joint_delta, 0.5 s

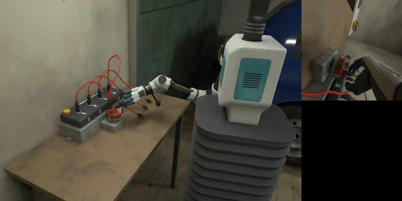R joints 2 19 110 66 -46 -115, 545 -203 956, 93 1 -36, 3 99 10, 32, tips 15 24 124, 24 70 125, 6 70 125, -10 41 66, -21 39 59. Torso joints 409. Base. Camera 182 881 1567, 16 -87 -47, -98 -20 3

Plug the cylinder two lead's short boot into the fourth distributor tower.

R509697475629352623491t499501501i500499500m500498500r500500500 B500500500
